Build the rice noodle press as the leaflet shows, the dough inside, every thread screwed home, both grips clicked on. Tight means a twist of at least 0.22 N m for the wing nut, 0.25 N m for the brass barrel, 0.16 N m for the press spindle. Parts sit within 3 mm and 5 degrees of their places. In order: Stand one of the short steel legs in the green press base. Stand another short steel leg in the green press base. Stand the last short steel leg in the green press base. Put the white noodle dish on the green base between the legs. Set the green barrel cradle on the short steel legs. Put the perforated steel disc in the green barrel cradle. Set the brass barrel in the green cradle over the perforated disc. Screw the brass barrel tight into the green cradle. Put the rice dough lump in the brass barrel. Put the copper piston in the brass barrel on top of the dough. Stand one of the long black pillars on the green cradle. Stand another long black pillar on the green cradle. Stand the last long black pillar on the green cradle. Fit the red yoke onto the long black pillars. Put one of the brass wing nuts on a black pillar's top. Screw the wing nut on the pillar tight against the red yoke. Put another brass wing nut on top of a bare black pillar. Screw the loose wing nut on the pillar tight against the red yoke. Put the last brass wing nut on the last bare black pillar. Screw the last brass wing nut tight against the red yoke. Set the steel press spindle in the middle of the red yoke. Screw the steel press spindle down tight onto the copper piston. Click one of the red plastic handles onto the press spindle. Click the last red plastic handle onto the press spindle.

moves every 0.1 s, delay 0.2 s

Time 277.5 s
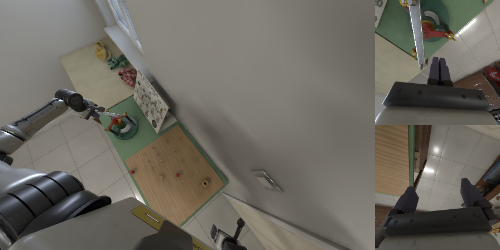C568 R547693184500600500589500455094e531621107 L369668330500600500470500404006e351594256 E527568

L522528456500499500500e509529460
L523529456e509524463
L522530456499499500500e508517468
L521531458
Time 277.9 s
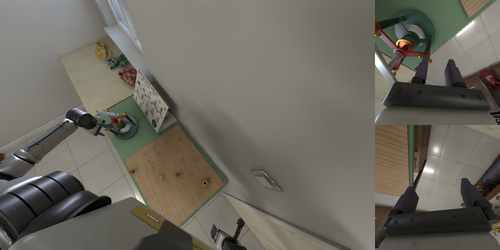C568 R547693184500600500589500455094e531621107 L379679310499600500472500404042e353606239 E527568

L521533459500499499500
L521534459500498499500
L520534459
L520534460500499500500
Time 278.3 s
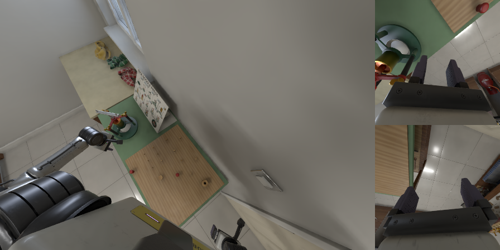C568 R547692184500600500589500455094e531621107 L389693292500600500474500403044e356612226 E527568

L520535460500499500500e520518471
L520535461500499500500e522518471
L519534462500499500500e522516473
L518531464500499500500
